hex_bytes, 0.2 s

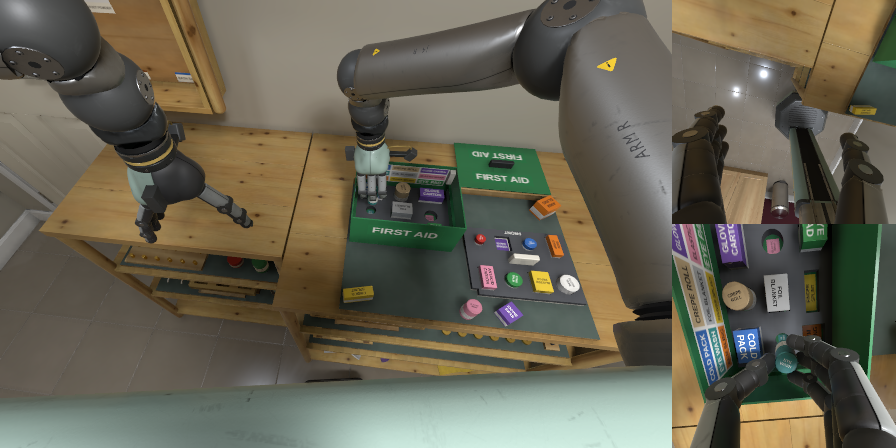R 96 574 485, 15 99 -3, -14 -1 -99, 20, tips 0 -17 145, 23 12 145, 0 21 148, -23 10 145. L -225 408 272, 0 100 0, 100 0 5, 126, tips 0 76 145, 23 -74 147, 0 -74 147, -23 -74 147. Base. Camera 1549, 0 84 55, 100 0 0

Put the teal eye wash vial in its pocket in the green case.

7C77DE90881A8097EDF4F8007B681780082180080081480380080C800800800800800800800000800800800800800800800800800800800800800800800
